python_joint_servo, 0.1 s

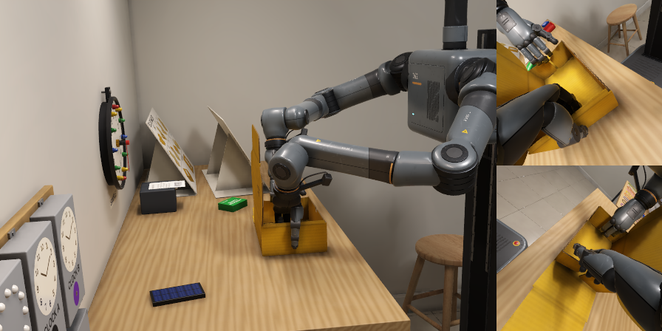R joints 54 46 -59 105 76 -73 -23, 529 -65 870, 1 -29 -96, 7 95 -29, 0, tips 66 95 79, 27 81 105, 6 85 111, -16 79 106. L joints 36 46 -35 94 78 -84 -58, 555 206 832, 2 22 -97, 7 97 23, 16, tips 16 -31 122, 25 -64 124, 6 -64 124, -14 -45 60. Torso joints 643. Base. Camera 811 1452 1331, -12 -97 -23, -99 13 -5
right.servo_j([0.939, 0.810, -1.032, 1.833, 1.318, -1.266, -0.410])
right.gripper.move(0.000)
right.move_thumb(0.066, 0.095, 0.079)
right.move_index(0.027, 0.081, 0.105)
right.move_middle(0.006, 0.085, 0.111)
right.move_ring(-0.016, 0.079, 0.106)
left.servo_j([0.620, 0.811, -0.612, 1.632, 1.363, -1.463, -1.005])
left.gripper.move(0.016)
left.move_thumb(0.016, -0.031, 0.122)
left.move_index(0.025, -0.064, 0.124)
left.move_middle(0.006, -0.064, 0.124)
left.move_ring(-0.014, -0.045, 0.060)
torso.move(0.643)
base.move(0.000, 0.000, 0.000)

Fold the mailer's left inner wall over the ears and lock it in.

right.servo_j([0.948, 0.784, -1.063, 1.788, 1.318, -1.293, -0.413])
right.move_index(0.027, 0.083, 0.106)
right.move_ring(-0.016, 0.084, 0.108)
left.servo_j([0.622, 0.806, -0.607, 1.618, 1.365, -1.456, -1.001])
left.gripper.move(0.003)
left.move_thumb(0.017, -0.036, 0.121)
left.move_index(0.025, -0.062, 0.123)
left.move_middle(0.006, -0.062, 0.123)
base.move(0.000, 0.000, 0.001)
